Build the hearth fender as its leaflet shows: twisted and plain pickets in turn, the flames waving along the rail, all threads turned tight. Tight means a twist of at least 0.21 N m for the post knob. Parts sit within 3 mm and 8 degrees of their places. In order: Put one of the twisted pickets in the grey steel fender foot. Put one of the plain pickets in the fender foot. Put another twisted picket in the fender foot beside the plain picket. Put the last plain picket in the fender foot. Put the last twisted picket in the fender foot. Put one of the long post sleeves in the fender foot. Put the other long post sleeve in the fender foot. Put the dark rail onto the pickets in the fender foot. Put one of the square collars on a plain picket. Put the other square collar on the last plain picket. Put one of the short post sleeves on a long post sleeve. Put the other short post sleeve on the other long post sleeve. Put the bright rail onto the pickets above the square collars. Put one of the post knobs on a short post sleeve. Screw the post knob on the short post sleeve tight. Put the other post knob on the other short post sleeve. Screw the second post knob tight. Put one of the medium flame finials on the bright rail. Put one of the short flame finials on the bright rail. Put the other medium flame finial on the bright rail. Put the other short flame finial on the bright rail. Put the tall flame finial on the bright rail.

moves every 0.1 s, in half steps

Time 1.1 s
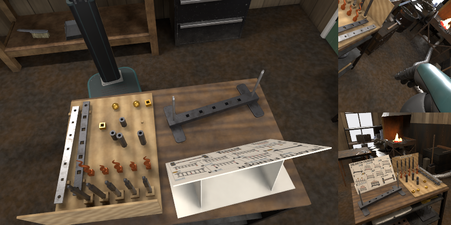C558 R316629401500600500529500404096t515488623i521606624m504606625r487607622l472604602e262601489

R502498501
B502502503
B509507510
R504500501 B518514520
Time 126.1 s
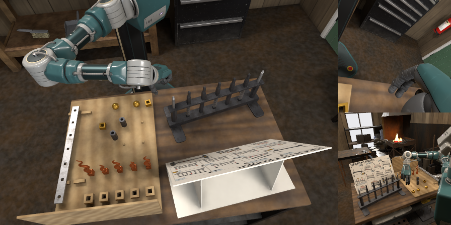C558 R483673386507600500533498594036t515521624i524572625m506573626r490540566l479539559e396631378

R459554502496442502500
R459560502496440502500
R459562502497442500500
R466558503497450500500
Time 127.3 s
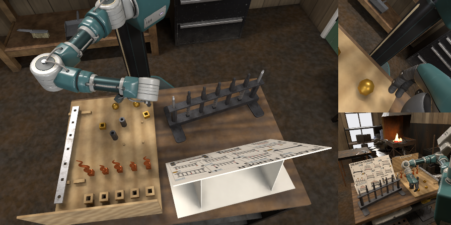C558 R470693386506600502473500596036t515521624i524572625m506573626r490540566l479539559e400635376

R499480492500544500500
R495482486500556500500
R496488482498558499500
R497494480498558499500
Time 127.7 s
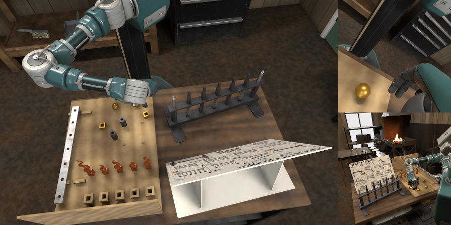C558 R470689382506600499510500600036t515521624i524572625m506573626r490540566l479539559e391634381

R498496482500556500500
R498498482500556500500
R498498482500556500500
R498500482498558499500
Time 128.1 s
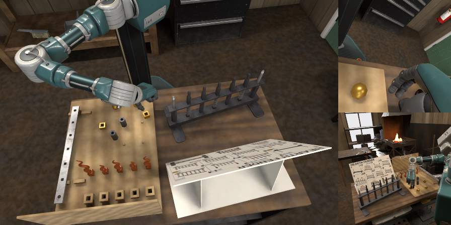C558 R469689378505600497549500587036t515521624i524572625m506573626r490540566l479539559e384634387

R500502480498556499500
R500502480500556500500e468504531
R500506480500556500500
R501512486498556499500
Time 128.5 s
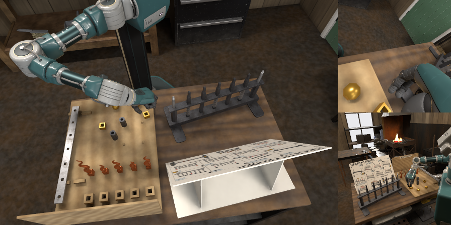C558 R469690373503600495580501559036t515521624i524572625m506573626r490540566l479539559e377635393

R503516490498552499500
R501512496498534499500
hold
hold
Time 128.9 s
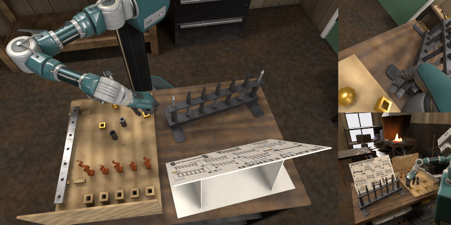C558 R469693371502600493593501537036t515521624i524572625m506573626r490540566l479539559e374634396

hold
R500512503
R500526503
R500530503502498501500
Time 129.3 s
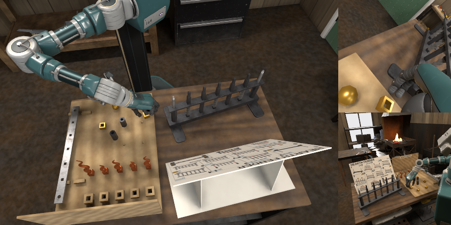C558 R469695371502600493593501537036t515521624i524572625m506573626r490540566l479539559e374634396

R500522503
R500512503500500500500
hold
hold
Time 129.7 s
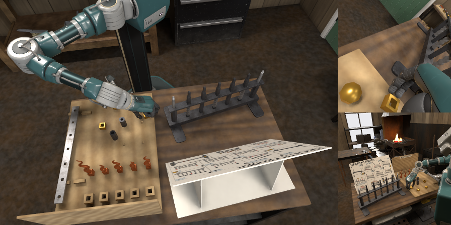C558 R469699371502600494592501538036t515521624i524572625m506573626r490540566l479539559e374634395

R500498503
Rt500503500i500498500m500497500
Rt500505500i500495500m500495500
Rt500505500m500495500
Rt500504500i500495500m500494500
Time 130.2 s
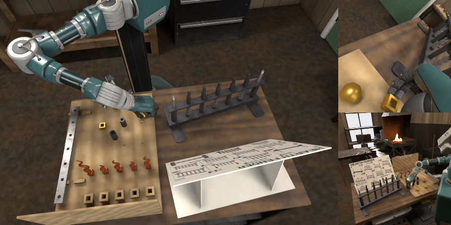C558 R469699371502600494592501538027t515526624i524567625m506568626r490540566l479539559e374634395

Rt500504500i500495500m500495500
Rt500504500i500495500m500494500
Rt500504500i500495500m500494500
Rt500503499i500499499m500498499
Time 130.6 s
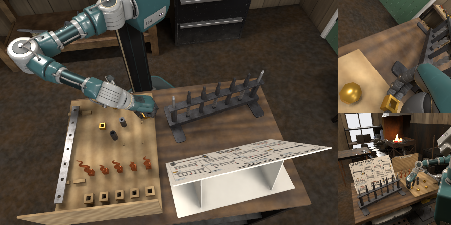C558 R469699371502600494592501538021t515527625i524563626m506563626r490540566l479539559e374634395

Rt501510497i499496498m500496497r500500498l500500499
Rt501517495i499494498m500494496r500500497l501500497
R500496503t501517495i499493498m500493497
R504478505500506500500i499492498m500492497r500500497
